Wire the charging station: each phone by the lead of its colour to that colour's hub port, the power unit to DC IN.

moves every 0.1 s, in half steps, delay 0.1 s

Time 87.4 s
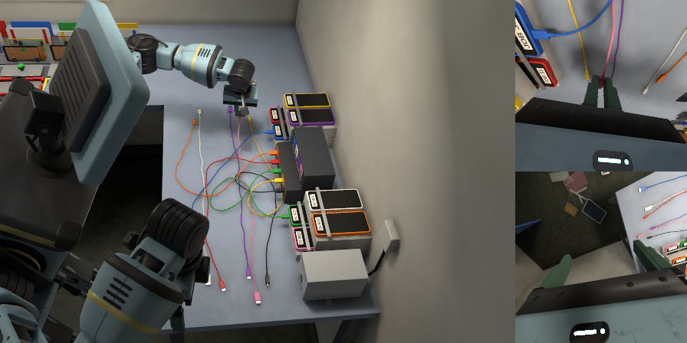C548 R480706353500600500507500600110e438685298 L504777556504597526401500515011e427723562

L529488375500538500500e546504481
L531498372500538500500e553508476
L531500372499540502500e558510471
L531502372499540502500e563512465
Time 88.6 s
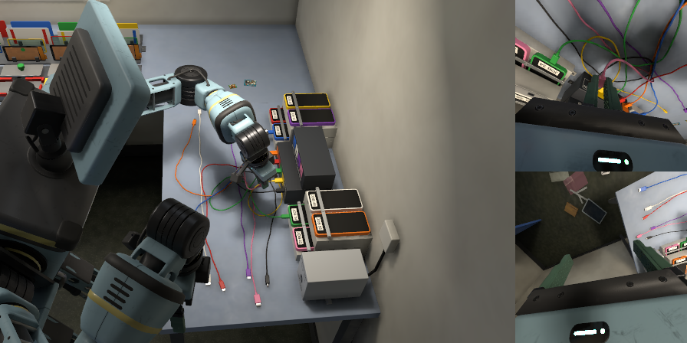C548 R480706353500600500507500600110e438685298 L523775474522597514449499586011e468729530

L530502373498540499500
L533508377498540499500
L537520386498538499500e536504410
L537540416498532499500e524508429
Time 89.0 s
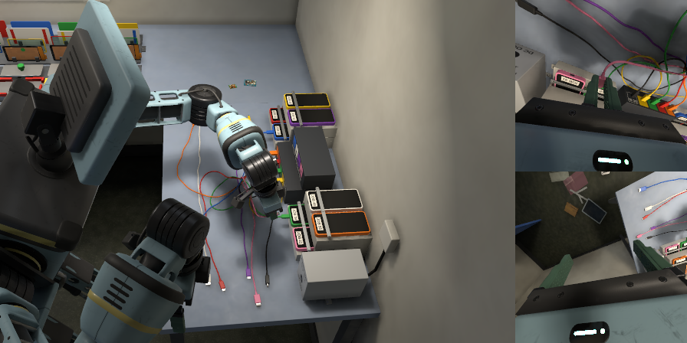C548 R480706353500600500507500600110e438685298 L530777447524597506476500597011e478731510

L537552451498524499500
L527552478500514500500
L519538490501506498500
L509524496
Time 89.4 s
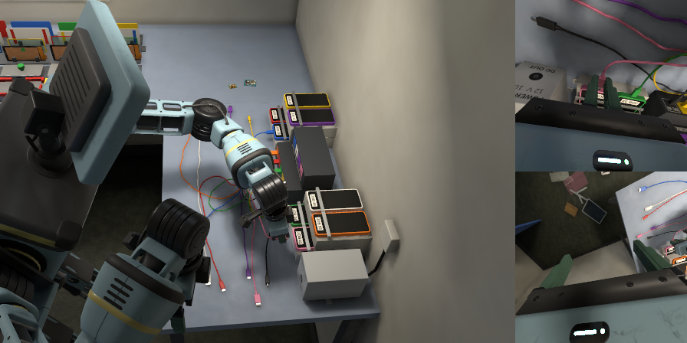C548 R480706353500600500507500600110e438685298 L536787440525597503488500599011e479734502

L506510501
L504502502
hold
hold
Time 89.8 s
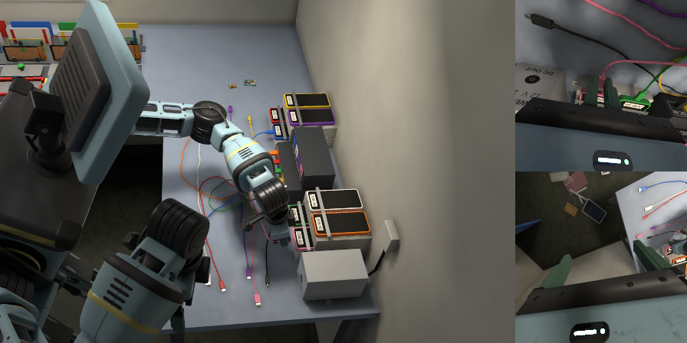C548 R480706353500600500507500600110e438685298 L536788440526597503488500599011e479735502

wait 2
L504500502498502499500
L509498505
L511500506
L510500503
L513500500501500498500
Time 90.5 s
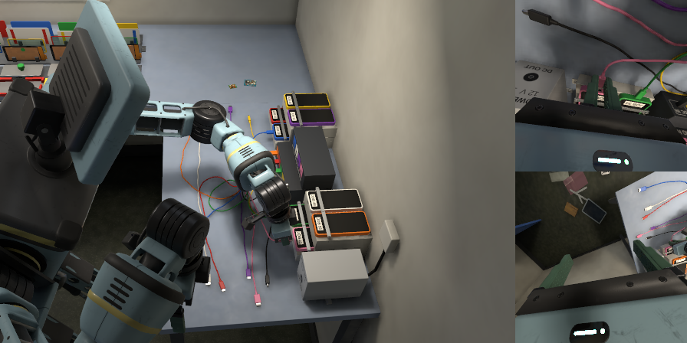C548 R480706353500600500507500600110e438685298 L538788441526597502489500599011e479735502

L517500502
L521502502500500496500
L526502502499500493500
L521502502
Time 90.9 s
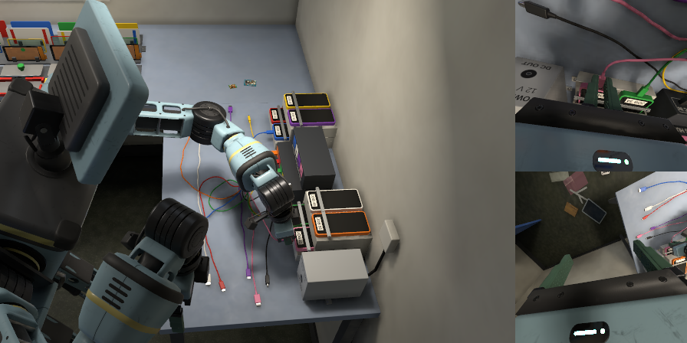C548 R480705353500600500507500600110e438685298 L540788441527596503489500599011e479735501

hold
L509502500499498497500
L500500500499498502500
L498500499
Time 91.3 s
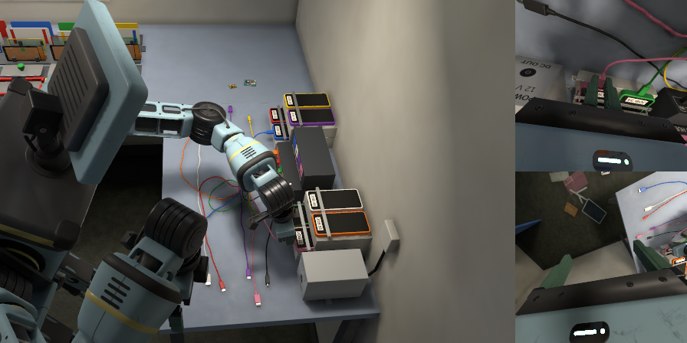C548 R480706353500600500507500600110e438685297 L540788441526596503489500599011e479735501

hold
hold
L499500497499500502510
L498500499499500502506
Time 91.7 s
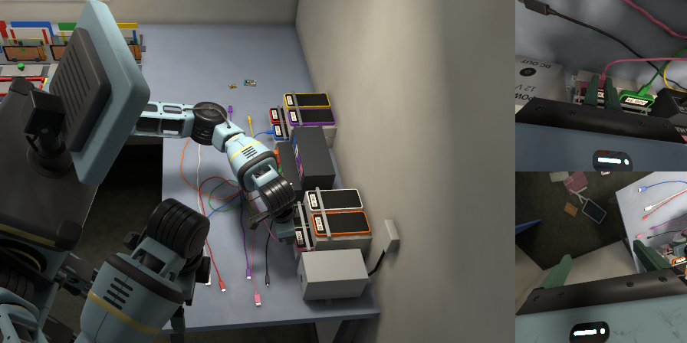C548 R480706353500600500507500600110e438685297 L540788441526597503489500599011e479735501

hold
hold
L500498500
L498486499
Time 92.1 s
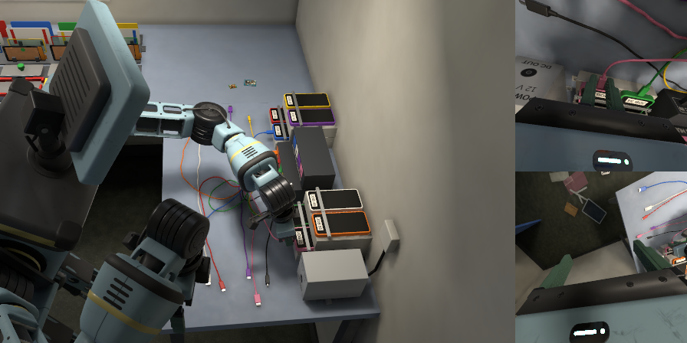C548 R480706353500600500507500600110e438685297 L540788441525597502489500599017e479735501

L494468499501504498500
L484448496501518498500e501472519
L473442491500534500500e500466525
L457456478499544502500
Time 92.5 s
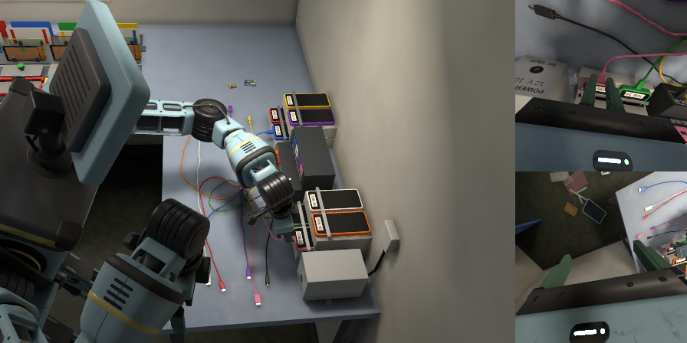C548 R480706353500600500507500600110e438685298 L538780440526596500498500600017e480730505

L446478465499550502500
L442498456500552500500
L441510453500552500500
L441516453500550500500
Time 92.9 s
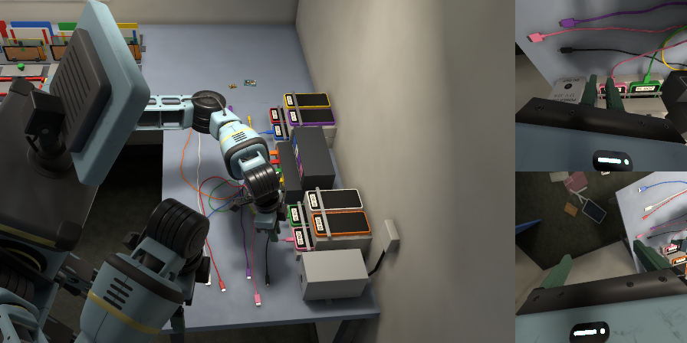C548 R480706353500600500507500600110e438685298 L526776433525596491534500594017e479730507

L440516455499550502500
L440518455499550502500
L440518455500552500500e501506489
L440518455500552500500
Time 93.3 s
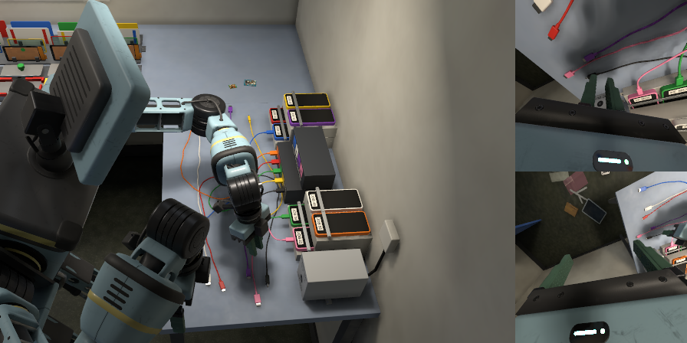C548 R480706353500600500507500600110e438685298 L513780423519596482567500574017e479733506

L442520456500550500500
L447522459502546501500
L451520463500542500500
L455514470499530502500
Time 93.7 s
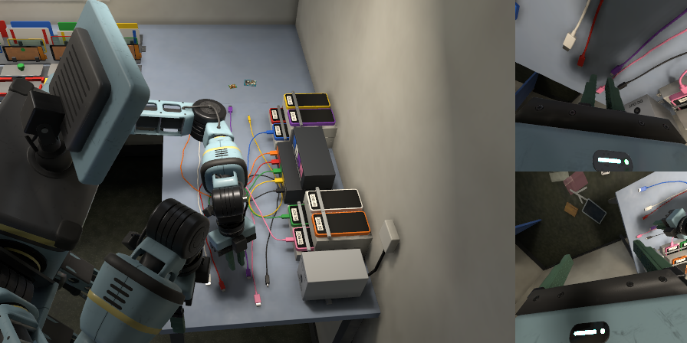C548 R480706353500600500507500600110e438685298 L501784414512597477589500546017e479736502

L459510474499518502500
L477508483500508500500
L495510493
L502506496
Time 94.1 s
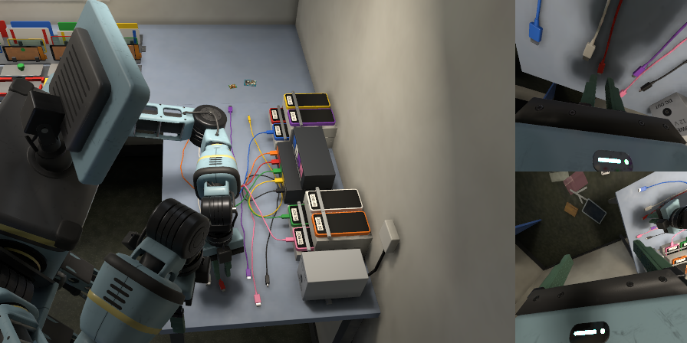C548 R480706353500600500507500600110e438685298 L494786409509597476594500534017e479737499

hold
hold
hold
L499522502
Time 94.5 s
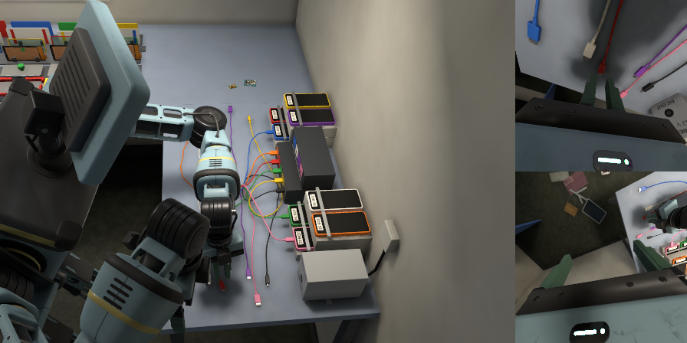C548 R480706353500600500507500600110e438685298 L494787409509597476594500535017e479737499

L499546502
L497550501500502500500e496518500
L500536500
L501522498500500500500
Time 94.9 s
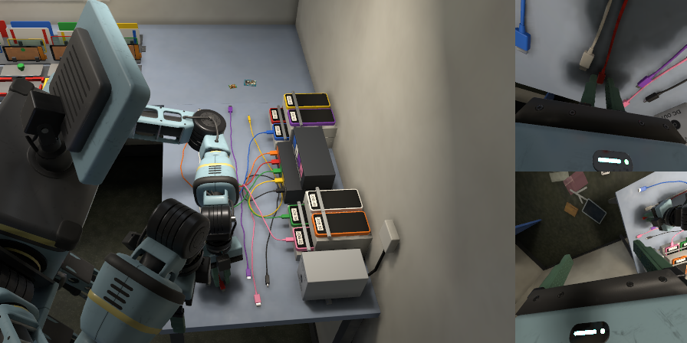C548 R480706353500600500507500600110e438685298 L494795409509597476594500534017e478741499

L500512500500500500483
L500504500500500500500
hold
hold
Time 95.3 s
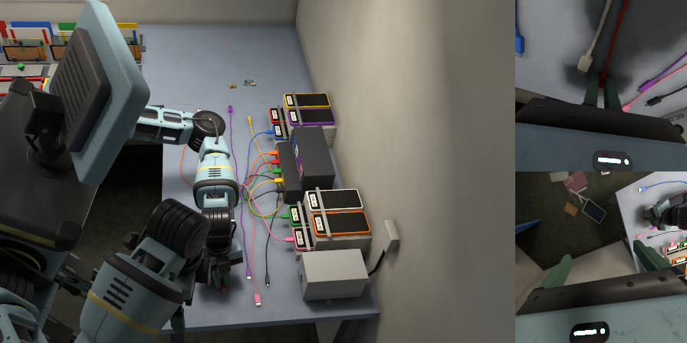C548 R480706353500600500507500600110e438685298 L494797409509597476594500534011e478742499

L499498502
L501484507500498500500
L502464517500496500500
L506442544500488500500
L511430574500480500500
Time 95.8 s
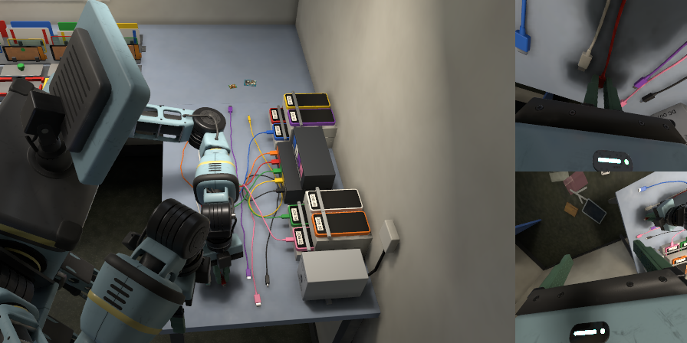C548 R480706353500600500507500600110e438685298 L495790414510597476593500538011e478738504

L514444602500474500500
L518466622500470500500e464474603
L517484631501468503500e451480607
L516490633501470503500e442484603
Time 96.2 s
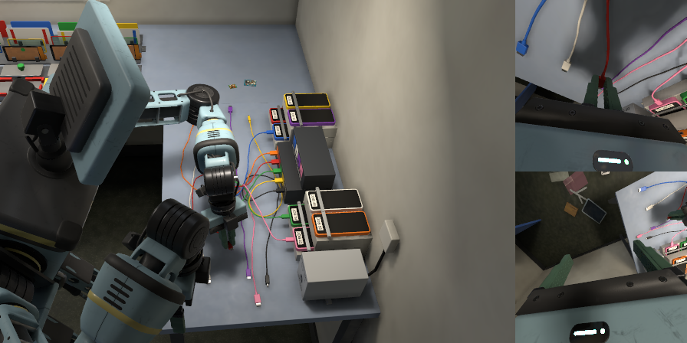C548 R480706353500600500507500600110e438685298 L498781438515597478582500557011e471733525

L518492634500470500500e433484598
L518494634500470500500e428484591
L518492634500470500500e424482580
L516494633502470501500e422486572
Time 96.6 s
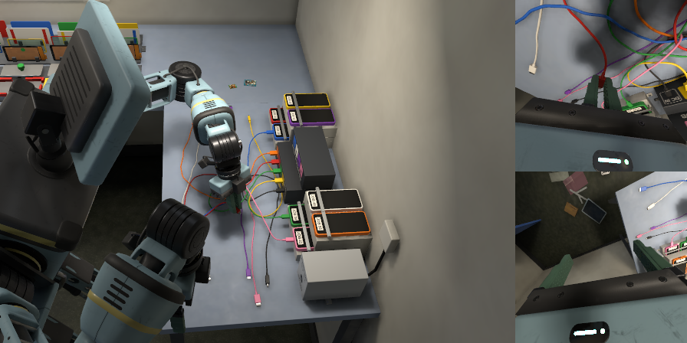C548 R480706353500600500507500600110e438685298 L503780467519597482568501574011e455729545

L518494634502468501500e422484563
L518494634502468501500e424480555
L518492634501470498500e429480544
L516492633501470498500e433482537
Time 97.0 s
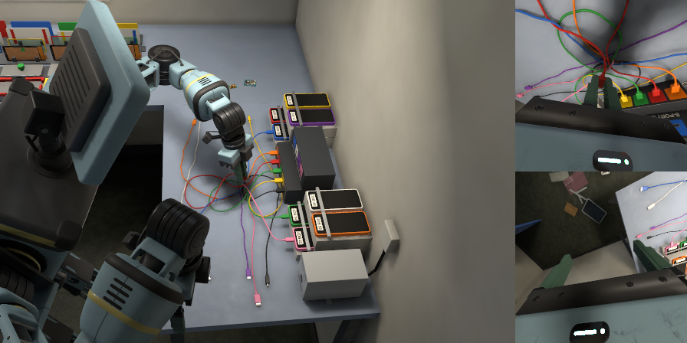C548 R480706353500600500507500600110e438685297 L507778496522597487549500587011e439726557

L516492633500470500500e440484529
L518492634500470500500e450486521
L518494634502468501500e460488515
L518494634502468501500
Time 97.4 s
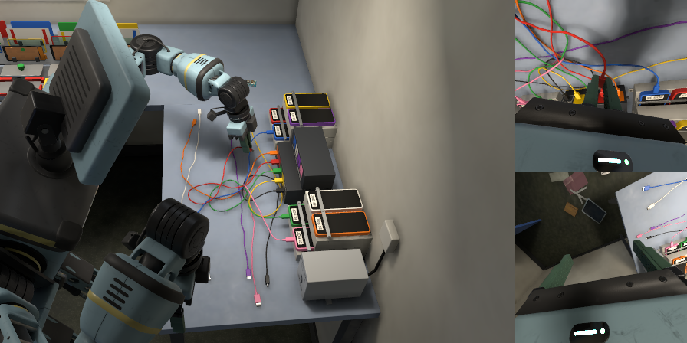C548 R480706353500600500507500600110e438685298 L511777525524597492527501596011e427723562

L518492634501470498500
L516496633501470498500
L520500630500470500500
L524512623502470501500
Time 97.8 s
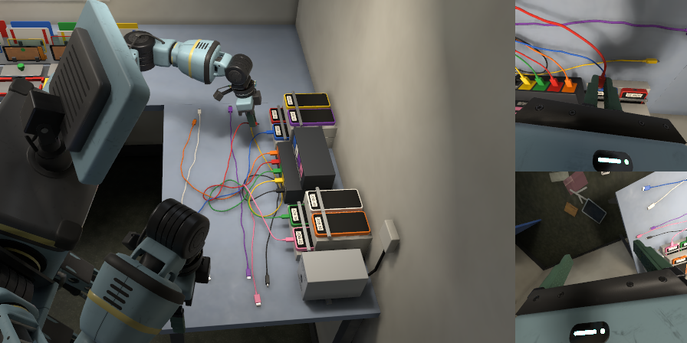C548 R480706353500600500507500600110e438685297 L515776553526597498505501600011e424722563

L528534594503474499500
L529554560503480499500
L525554534503488499500
L517542516502494501500
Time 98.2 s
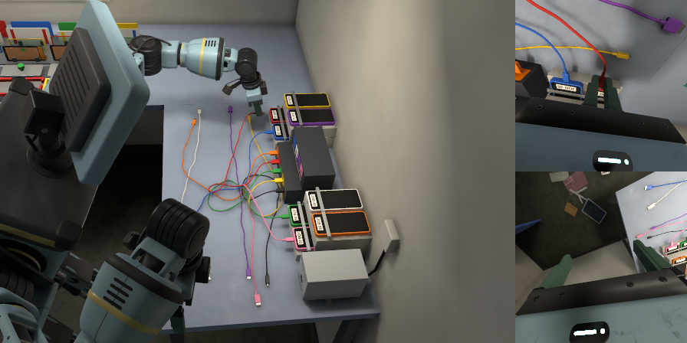C548 R480706353500600500507500600110e438685297 L521785568525597503490500599011e430725561

L511524506500498500500
L508512502
hold
hold
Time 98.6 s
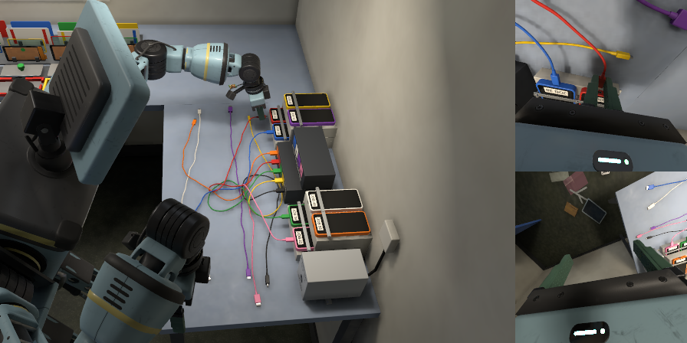C548 R480706353500600500507500600110e438685297 L523788569525597503489500599011e432727560

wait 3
L503498504501500498500
L505498507e500490500
L508500506501500498500e505494498
L512498504
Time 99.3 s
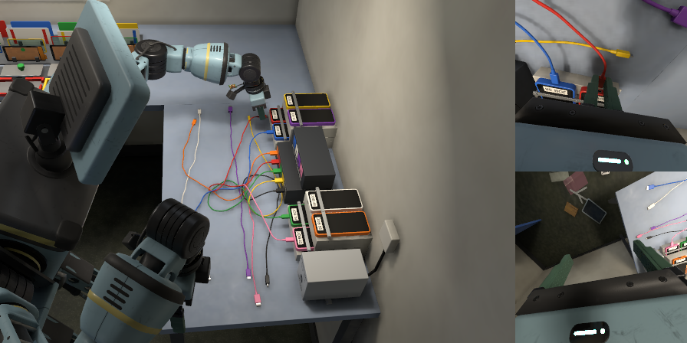C548 R480706353500600500507500600110e438685298 L523788570526596503489500599011e432726560

L512500502
L517500502501500498500
L521500502500500496500
L526500502502500492500
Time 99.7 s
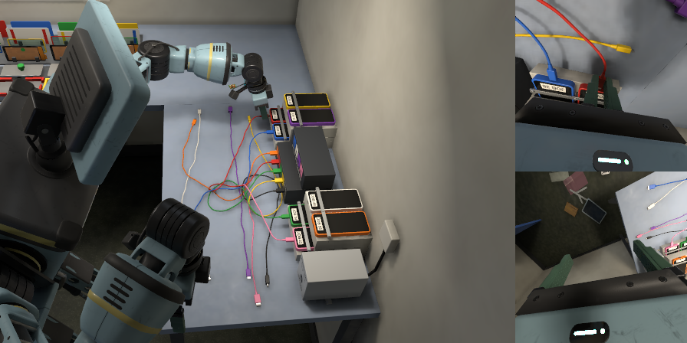C548 R480706353500600500507500600110e438685298 L525788571526597503489500599011e435727559

L523500503
hold
L506498501499498497500
L497498501499498502500
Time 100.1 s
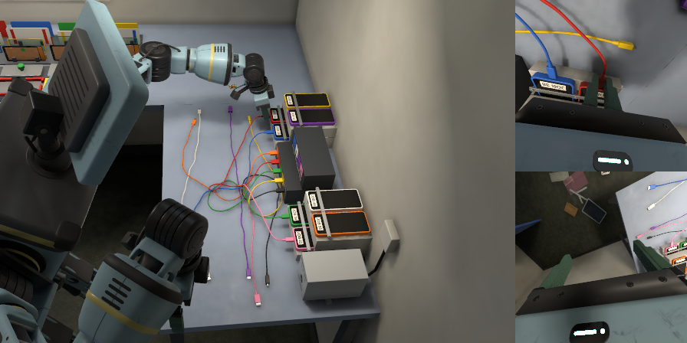C548 R480705353500600500507500600110e438685298 L526788571527596503489500599011e436727558

L496498500
hold
hold
L498498499500500500510
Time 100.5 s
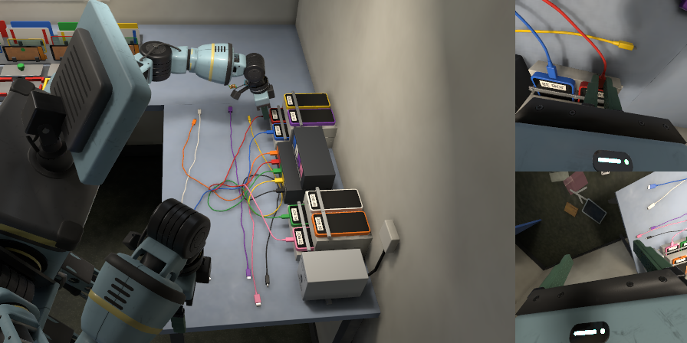C548 R480706353500600500507500600110e438685298 L526788571526596503488500599011e436727559

L498498499499500502506
hold
L500500500500500500500
L500500500
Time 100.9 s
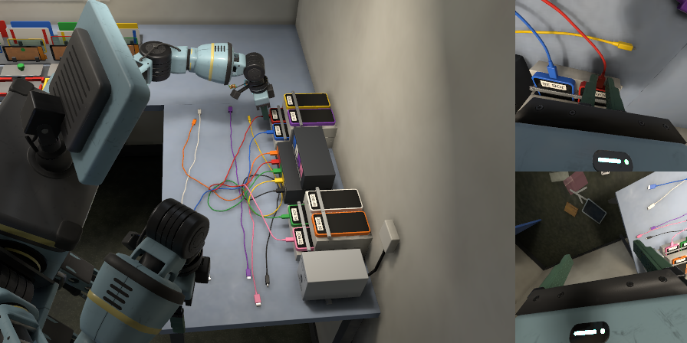C548 R480706353500600500507500600110e438685298 L526788570526597503488500599017e435726558

L497488501
L494474499500498500500
L492468498500484500500
L492470498500468500500
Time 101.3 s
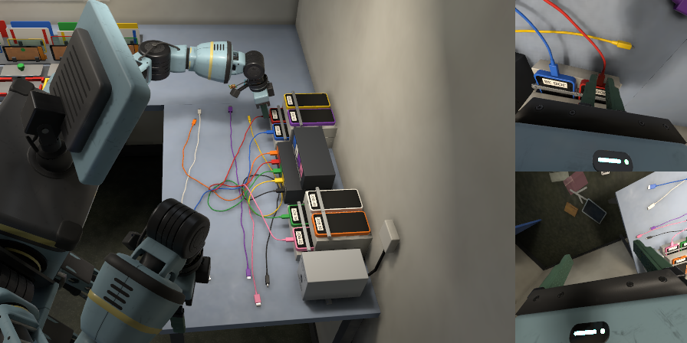C548 R480706353500600500507500600110e438685298 L525785571526597503488500599017e435726559

L494474499500458500500
L494478499500454500500
L490482502500452500500
L486484502500450500500
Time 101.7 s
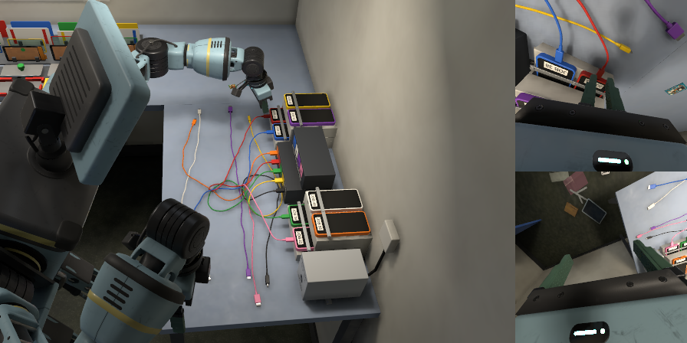C548 R480706353500600500507500600110e438685298 L524779570524596512456500590017e433724560

L483490502500450500500
L482498504500452500500
L481506506500452500500
L483510507500452500500e503496499
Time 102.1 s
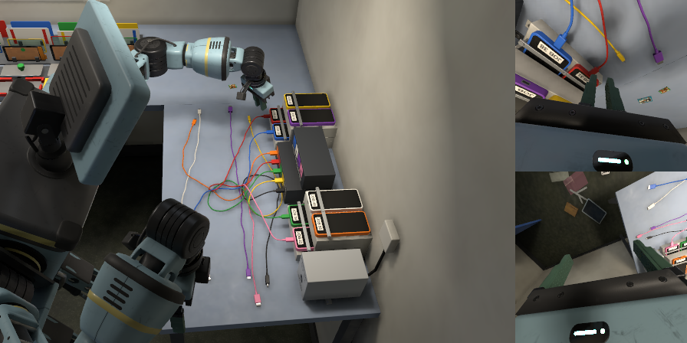C548 R480706353500600500507500600110e438685298 L520777571518596519427500568017e433724560

L484514505500452500500
L487516504500450500500
L485518503499450502500
L487516504500452500500
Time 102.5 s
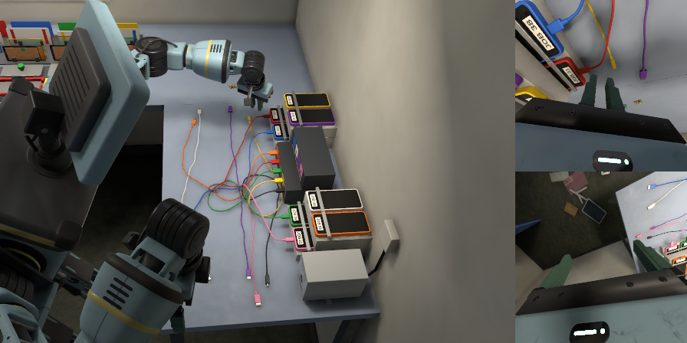C548 R480706353500600500507500600110e438685297 L517781572510596524407500537017e434724559

L488516505500456500500
L488514505500462500500
L485516503500474500500
L483518502500486500500
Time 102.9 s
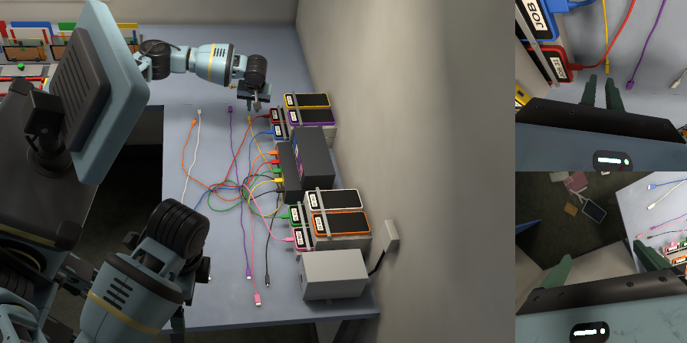C548 R480706353500600500507500600110e438685297 L514784573502597526400500507017e435726559

L487514504500494500500
L494508503
L499504502
hold
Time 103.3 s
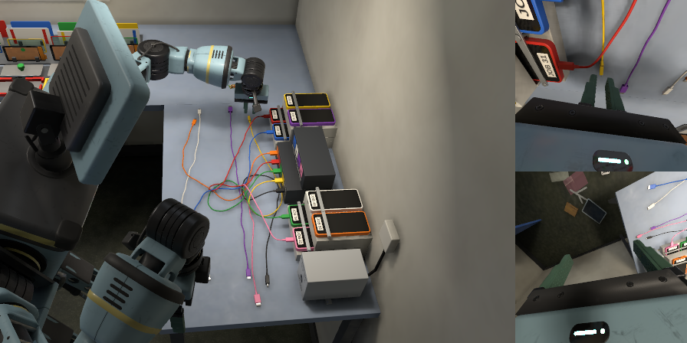C548 R480706353500600500507500600110e438685297 L511786574501597526400500503017e434726559

hold
hold
L500510504500490500504
L501522507500480500500
L502528505500476500500
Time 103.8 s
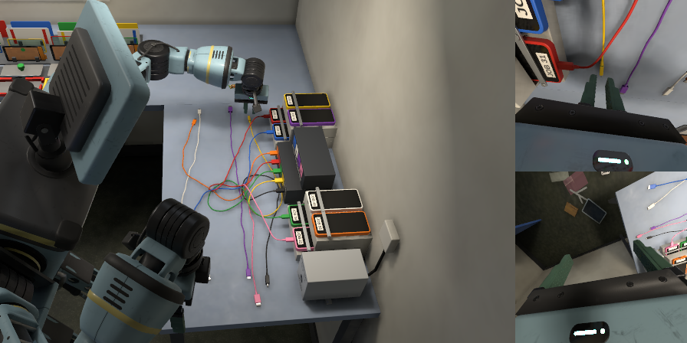C548 R480706353500600500507500600110e438685297 L512788575499597526400500498021e435727558

L501530503500478500500
L500530500500486500500
L500526500
L500516500
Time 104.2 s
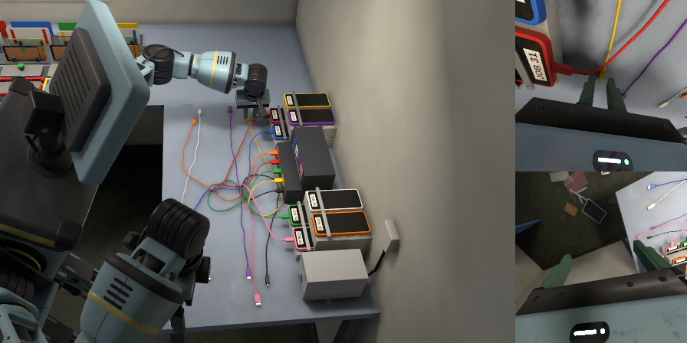C548 R480706353500600500507500600110e438685297 L512794575496597525401500485021e438729557

L500508500
hold
hold
L500500500500500500479
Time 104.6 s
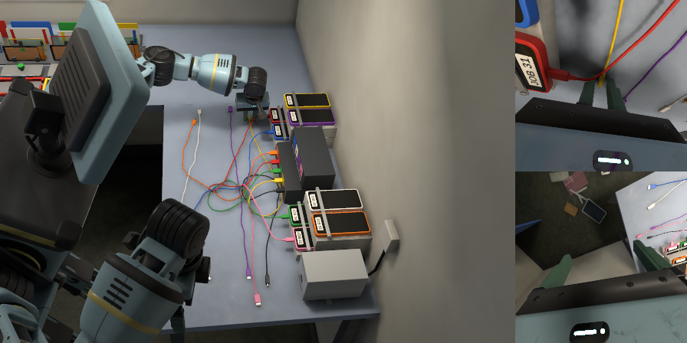C548 R480706353500600500507500600110e438685297 L512796575496597525401500485021e438730557

hold
hold
hold
hold
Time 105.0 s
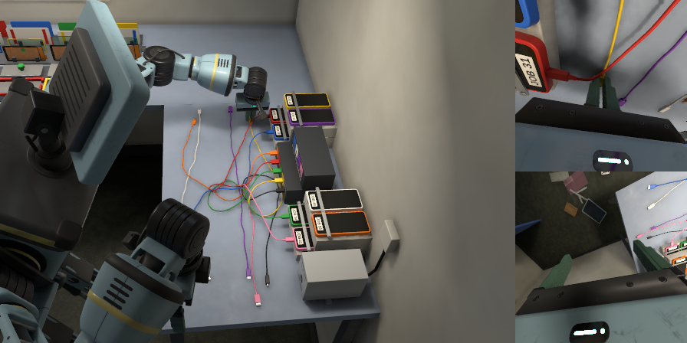C548 R480706353500600500507500600110e438685297 L512796575496597525401500485007e438730557

hold
L498486499e494488503
L495466502e492480507
L491438509500502500500
L484422521
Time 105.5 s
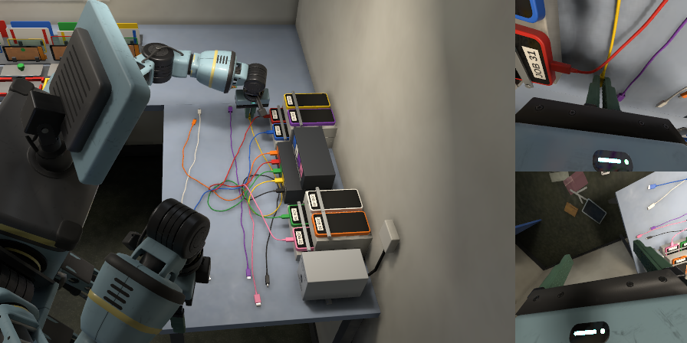C548 R480706353500600500507500600110e438685298 L511789576496597526401500486007e436726558

L479448557500502500500
L478492585500504500500
L483538572
L491562543500502500500
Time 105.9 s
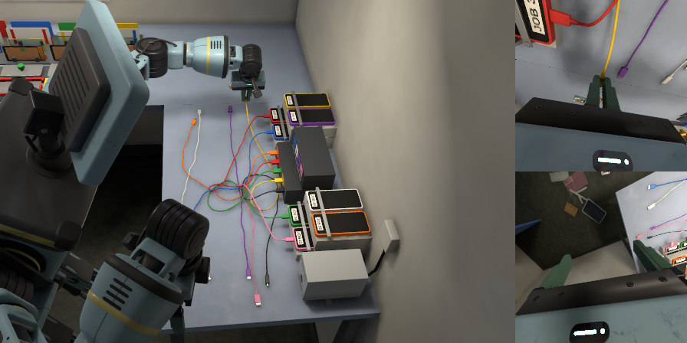C548 R480706353500600500507500600110e438685297 L507785590497597525401500488007e433725560

L498558517
L500542504
L500524500
L498512499500500500525
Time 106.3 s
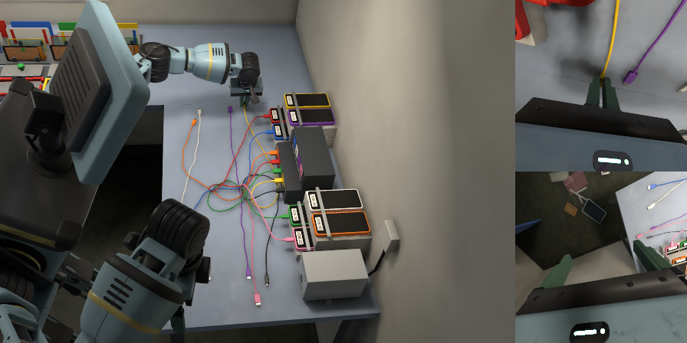C548 R480706353500600500507500600110e438685297 L506795592497597525401500488007e434728559

L500504500
L500502500
hold
L501498498
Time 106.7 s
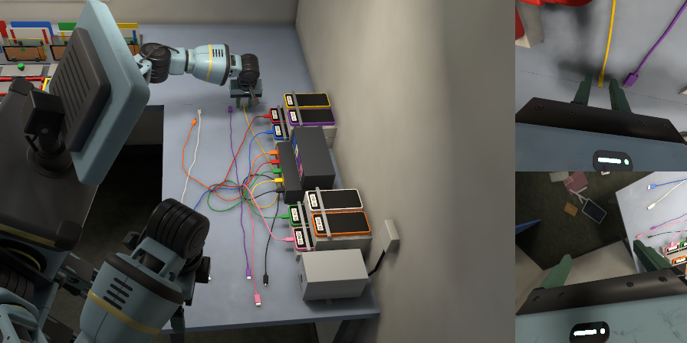C548 R480706353500600500507500600110e438685297 L506796592497597525401500488032e434728559

L501490498
L502480496
L503470495
L504464493500500500486
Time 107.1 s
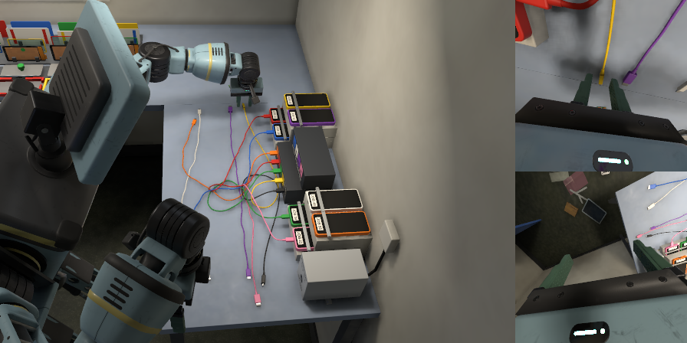C548 R480706353500600500507500600110e438685298 L507792591497597525401500488032e434727559

L503468495
L502478496
L501488498
hold
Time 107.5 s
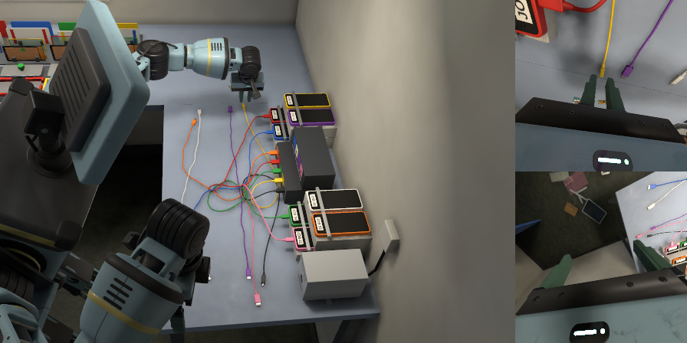C548 R480706353500600500507500600110e438685298 L507787590497597525401500488018e433726559

L501498498
hold
hold
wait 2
L497504510494492486482
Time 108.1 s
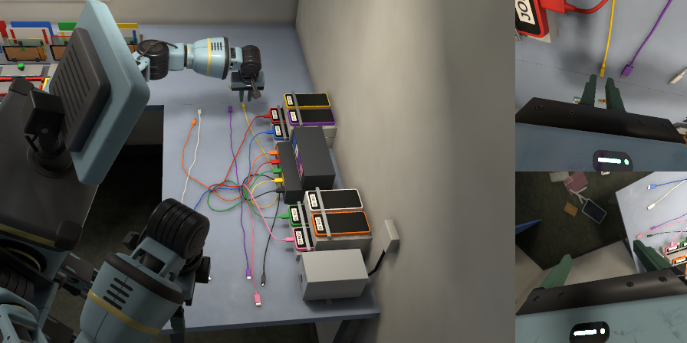C548 R480706353500600500507500600110e438685298 L507786590497597525401500488018e434726559

L493510517488484471500
L493516517483490455500
L499520506482500448500
L502522501485506451500
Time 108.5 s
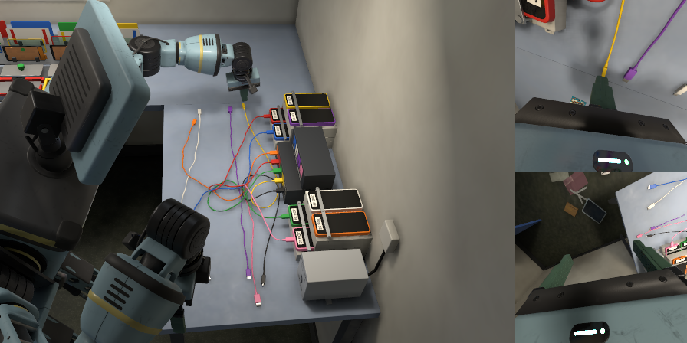C548 R480706353500600500507500600110e438685298 L506789593519597516404522481000e420723564

L503522499489506460500
L502518501495504475500
L499514502
L500510500
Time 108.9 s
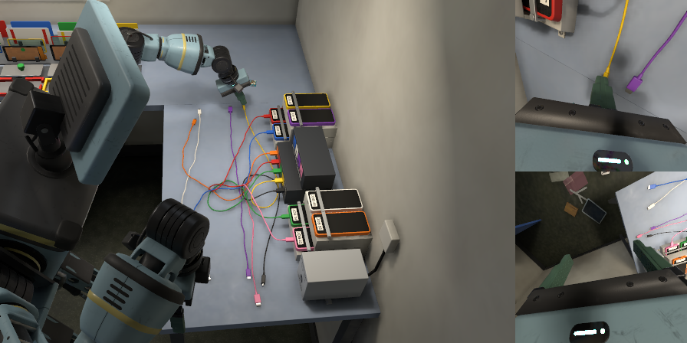C548 R480706353500600500507500600110e438685297 L507794592542590509412543482000e413721566

L498508499501500498500
L496506500
L492506498
L490508497499500502500
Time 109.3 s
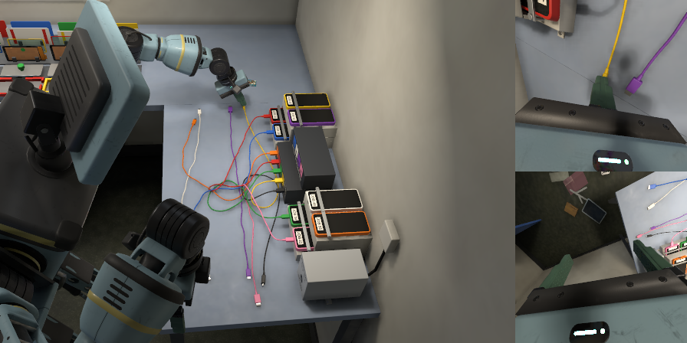C548 R480706353500600500507500600110e438685297 L506794592544589509412545482000e412720566

L490506497
L488506498
L489508499
L492508498
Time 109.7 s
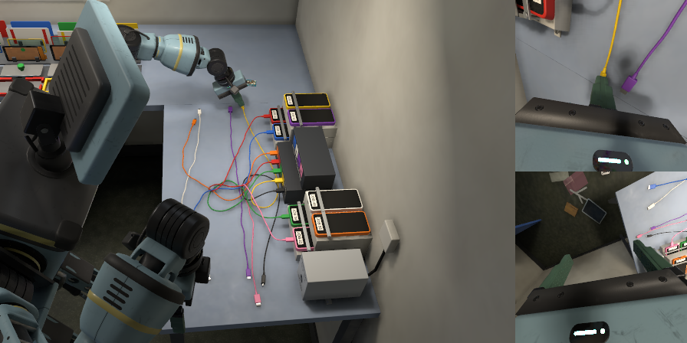C548 R480706353500600500507500600110e438685297 L504795592543590509412544482000e410719566

L494506499
L496496500501500503500
L498484499500500509517
L504474500502498522500
